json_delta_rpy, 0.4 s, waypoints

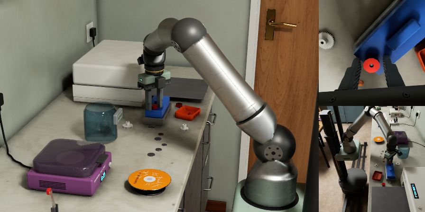R 457 -342 71, 0 -1 -100, -65 -76 0, 36. Camera 77 1369 752, 19 -91 -36, -98 -21 1

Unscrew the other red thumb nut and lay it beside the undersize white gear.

{"arm": {"position": {"x": 0.0, "y": 0.1, "z": 0.0}, "rotation": {"roll": 0.0, "pitch": 0.0, "yaw": 5.9}, "grip": 0.00}}
